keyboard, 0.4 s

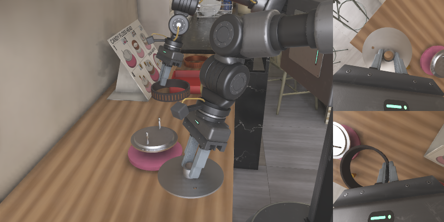R -36 417 1061, -33 93 -17, -46 0 89, 6. L 34 414 546, -33 94 -12, -34 0 94, 31. Base. Camera 562, -2 45 89, 100 5 0

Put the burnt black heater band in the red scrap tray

R> d31 f17 w96 e4 x6 L> x31
